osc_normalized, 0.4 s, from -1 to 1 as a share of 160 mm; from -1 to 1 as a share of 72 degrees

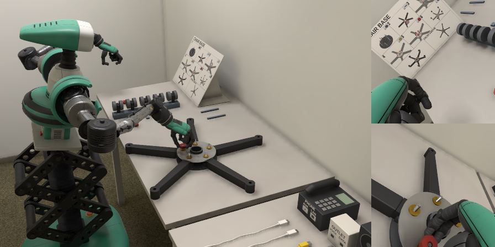R 467 -313 65, 4 2 -100, 93 -36 3, 21, tips 15 29 124, 24 65 125, 6 64 125, -10 43 56, -22 42 51. L 356 462 183, 1 1 -100, -97 26 -1, 21, tips 17 -22 107, 17 -72 108, 7 -44 75, -9 -40 66, -22 -39 60. Base. Camera -54 -1736 954, 31 83 -46, 93 -37 -3

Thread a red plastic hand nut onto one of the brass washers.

[-0.002, 0.007, -0.014, 0.013, -0.002, -0.657, 0.87, 0.000, 0.000, 0.000, 0.000, 0.000, 0.000, 0.000, 0.000, 0.000, 0.000, 0.000, 0.000, 0.000, 0.000, 0.000, 0.000, 0.000, 0.000, 0.000, 0.000, 0.000, 0.56, 0.000, 0.000, 0.000, 0.000, 0.000, 0.000, 0.000, 0.000, 0.000, 0.000, 0.000, 0.000, 0.000, 0.000, 0.000, 0.000, 0.000, 0.000]
